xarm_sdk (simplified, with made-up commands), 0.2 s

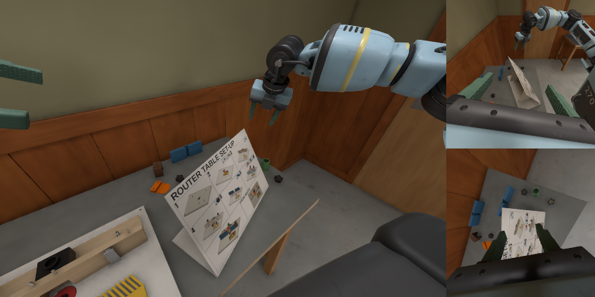R 548 -332 354, 36 -5 -93, -59 -78 -18, 61. L 400 140 527, 25 -88 -40, -96 -17 -21, 110. Base. Camera 106 -30 592, 77 -28 -57, -34 -94 0
right.set_servo_cartesian([547.6, -331.9, 353.8, -168.8, -18.3, -40.8])
right.set_gripper_position(473)
left.set_servo_cartesian([400.4, 140.3, 526.7, -152.9, -63.0, -104.3])
left.set_gripper_position(850)
base.move(0.0, 0.0, 0.0)

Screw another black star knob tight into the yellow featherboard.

right.set_servo_cartesian([547.9, -381.6, 335.8, -167.5, -15.8, -53.6])
right.set_gripper_position(489)
left.set_servo_cartesian([400.3, 140.1, 527.1, -152.9, -63.0, -104.4])
